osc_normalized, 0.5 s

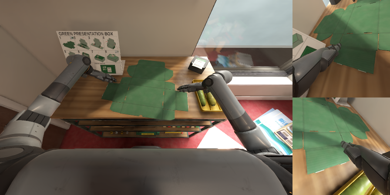R 472 -300 822, -28 -2 -96, 79 56 -24, 28, tips 58 103 74, 33 143 97, 6 153 102, -22 144 97. L 569 320 827, -26 12 -96, -58 78 26, 28, tips 58 -103 74, 33 -143 96, 6 -153 102, -22 -144 97. Base. Head 0 58. Camera 119 0 1390, 53 0 -85, 0 -100 0

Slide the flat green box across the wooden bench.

[0.015, 0.001, -0.054, 0.000, 0.000, 0.000, 0.42, 0.000, 0.000, 0.000, 0.000, 0.000, 0.000, 0.000, 0.000, 0.000, 0.000, 0.000, 0.000, 0.013, -0.007, -0.070, 0.000, 0.000, 0.000, 0.41, 0.000, 0.000, 0.000, 0.000, 0.000, 0.000, 0.000, 0.000, 0.000, 0.000, 0.000, 0.000, 0.000, 0.000, 0.000, 0.000, 0.000]
